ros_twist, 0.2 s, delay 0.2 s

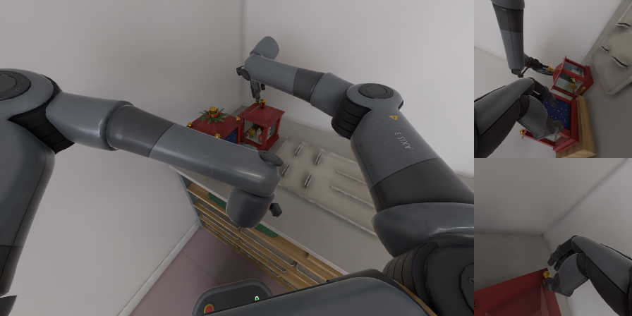R 803 -232 188, -1 -13 -99, 100 -10 0, 25, tips 17 26 124, 25 68 125, 6 68 125, -13 40 67. L 457 -86 146, 61 21 -76, -74 48 -46, 17, tips 17 -23 124, 25 -69 125, 6 -44 75, -13 -40 67. Base. Camera 130 -15 518, 68 -13 -72, -18 -98 0

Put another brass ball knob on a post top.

right_twist: {linear: {x: -0.130, y: -0.183, z: 0.005}, angular: {x: -0.03, y: -0.05, z: -0.51}}
right_gripper: {position: 0.033}
right_thumb: {thumb_x: 0.000, thumb_y: 0.000, thumb_z: 0.000}
right_index: {index_x: 0.000, index_y: 0.000, index_z: 0.000}
right_middle: {middle_x: 0.000, middle_y: 0.000, middle_z: 0.000}
right_ring: {ring_x: 0.000, ring_y: 0.000, ring_z: 0.000}
left_twist: {linear: {x: 0.000, y: 0.000, z: 0.000}, angular: {x: 0.00, y: 0.00, z: 0.00}}
left_gripper: {position: 0.017}
left_thumb: {thumb_x: 0.000, thumb_y: 0.000, thumb_z: 0.000}
left_index: {index_x: 0.000, index_y: 0.000, index_z: 0.000}
left_middle: {middle_x: 0.000, middle_y: 0.000, middle_z: 0.000}
left_ring: {ring_x: 0.000, ring_y: 0.000, ring_z: 0.000}
cmd_vel: {linear: {x: 0.000, y: 0.000}, angular: {z: 0.00}}
